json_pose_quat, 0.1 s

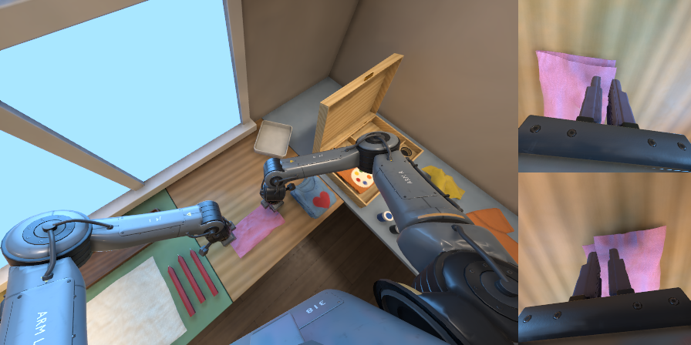R 356 -146 64, 0 0 -100, -97 -23 0, 15. L 316 75 63, 0 0 -100, 97 23 0, 13. Base. Head -25 67. Camera 213 -24 846, 36 -17 -92, -42 -91 0
{"right": {"position": [0.356, -0.146, 0.064], "rotation": [0.002, -0.783, 0.622, -0.001], "gripper": 0.015}, "left": {"position": [0.316, 0.075, 0.063], "rotation": [0.000, -0.622, -0.783, 0.000], "gripper": 0.013}, "base": [0.000, 0.000, 0.000], "head": [-0.429, 1.162]}

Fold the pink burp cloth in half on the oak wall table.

{"right": {"position": [0.356, -0.146, 0.062]}, "left": {"position": [0.316, 0.075, 0.061], "rotation": [0.001, -0.621, -0.784, 0.000]}}
